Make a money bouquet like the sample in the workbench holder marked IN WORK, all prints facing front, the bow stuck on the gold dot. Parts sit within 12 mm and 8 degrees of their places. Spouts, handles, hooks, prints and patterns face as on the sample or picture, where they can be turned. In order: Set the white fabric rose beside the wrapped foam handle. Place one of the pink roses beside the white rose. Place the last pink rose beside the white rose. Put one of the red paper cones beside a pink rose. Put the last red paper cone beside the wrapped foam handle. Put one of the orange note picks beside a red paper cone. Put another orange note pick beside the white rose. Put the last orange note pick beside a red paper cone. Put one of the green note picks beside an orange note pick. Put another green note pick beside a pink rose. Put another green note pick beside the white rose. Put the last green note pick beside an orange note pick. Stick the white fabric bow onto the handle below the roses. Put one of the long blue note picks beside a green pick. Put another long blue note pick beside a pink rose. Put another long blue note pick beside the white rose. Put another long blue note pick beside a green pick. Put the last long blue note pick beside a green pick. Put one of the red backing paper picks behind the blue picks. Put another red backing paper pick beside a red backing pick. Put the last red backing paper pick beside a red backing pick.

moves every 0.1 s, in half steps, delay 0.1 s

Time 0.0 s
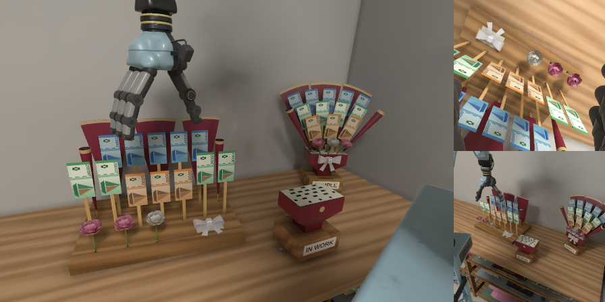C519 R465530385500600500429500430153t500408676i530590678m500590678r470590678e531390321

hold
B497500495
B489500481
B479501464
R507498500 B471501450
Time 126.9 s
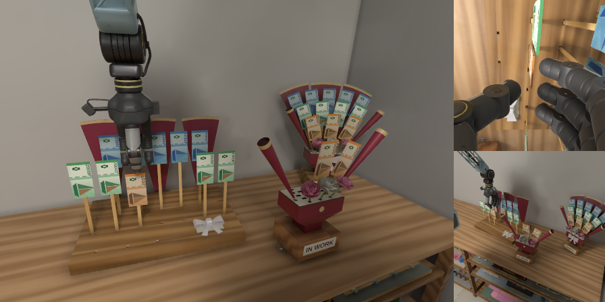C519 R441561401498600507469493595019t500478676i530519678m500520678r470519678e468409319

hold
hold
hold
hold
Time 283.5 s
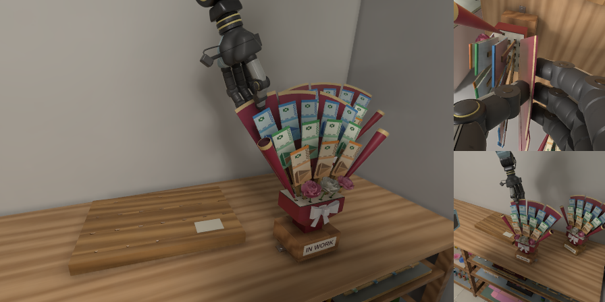C519 R519523412539592502456517588000t500490676i530510678m500510677r470508678e519371340

hold
R504506499499500498500
hold
hold
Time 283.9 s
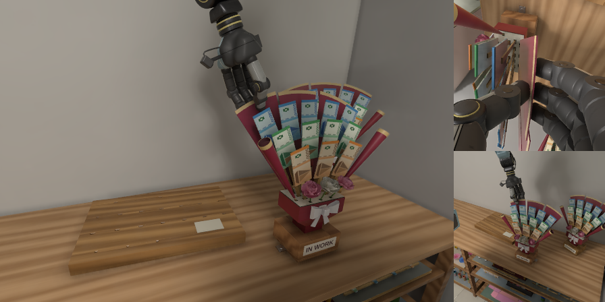C519 R519523411539592502456517588000t500490676i530510678m500510677r470508678e519372340

R502502499t500509496i500494498m500495498r500493497
R500500500t500503499i500498499m500499499r500498499
Rt500499500i500501500m500501500r500501500
hold
R500500500t500499500i500501500m500501500r500501500
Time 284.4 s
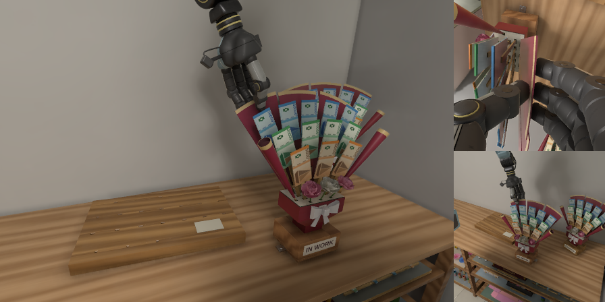C519 R519523412539592501456517588000t500489676i530511678m500511677r470510678e519372340

R498498501i500501500
R496492501t500497500i500503500m500503500r500503500
R491480501t500491500i500507500m500507500r500507500
R482462503t500488500i500510500m500510501r500510500
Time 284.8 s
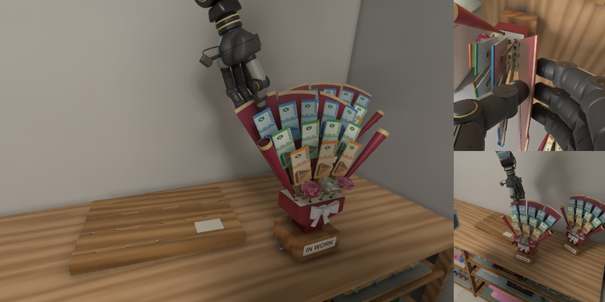C519 R519522412539592501456517588002t500488676i530513678m500512678r470511678e519372340

R475446506t500488500i500511500m500512501r500511500
R470436507t500491500i500508500m500509500r500509500
R472436505i500504500m500505500
R476446505m500501500
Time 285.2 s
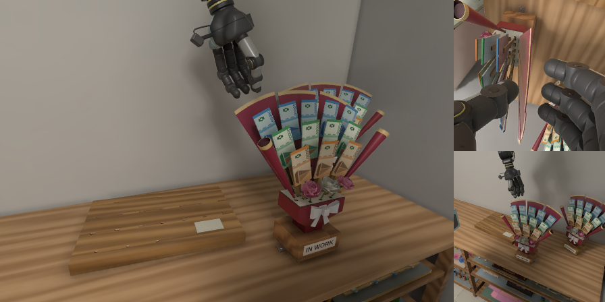C519 R513510413539592502456517588028t500474676i530525678m500525678r470524678e520367336

R481460504500500500500
R488480501
hold
hold
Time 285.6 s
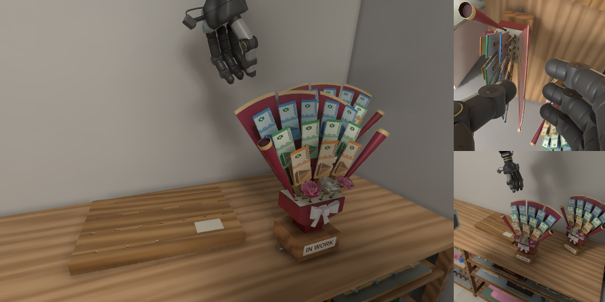C519 R510503413539592502456517588030t500473676i530526678m500526678r470525678e520364333

hold
hold
hold
hold
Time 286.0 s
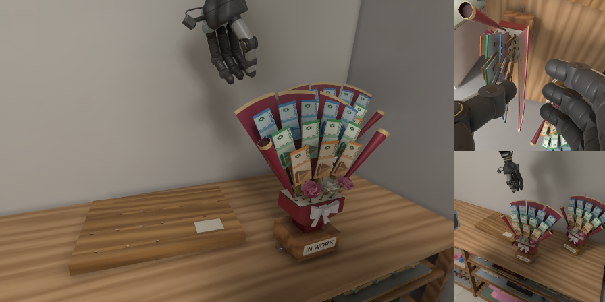C519 R510503413539592502456517588030t500473676i530526678m500526678r470525678e520364333

hold
hold
hold
hold
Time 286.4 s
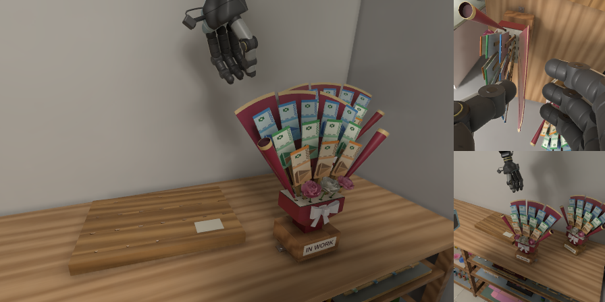C519 R510503413539592502456517588030t500473676i530526678m500526678r470525678e520364333

done
